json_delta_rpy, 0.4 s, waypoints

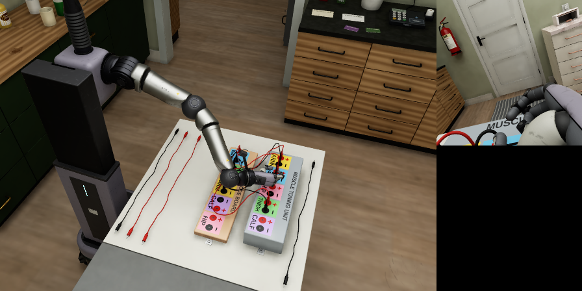R 35 -770 130, 91 -25 -34, -26 -97 1, 10, tips 15 23 91, 16 54 91, 6 36 61, -8 34 54. Base. Camera -942 -895 1185, 68 25 -69, 35 -94 1

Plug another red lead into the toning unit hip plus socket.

{"arm": {"position": {"x": -42.2, "y": 32.0, "z": 45.8}, "rotation": {"roll": 0.8, "pitch": 8.2, "yaw": 0.9}, "thumb": {"thumb_x": -0.3, "thumb_y": 0.6, "thumb_z": 0.0}, "index": {"index_x": -0.2, "index_y": 1.1, "index_z": 0.0}, "middle": {"middle_x": 0.0, "middle_y": 0.1, "middle_z": 1.1}, "ring": {"ring_x": 0.0, "ring_y": 0.0, "ring_z": 1.3}}, "base": {"forward": -0.1, "left": 0.1, "turn_left": 0.0}}
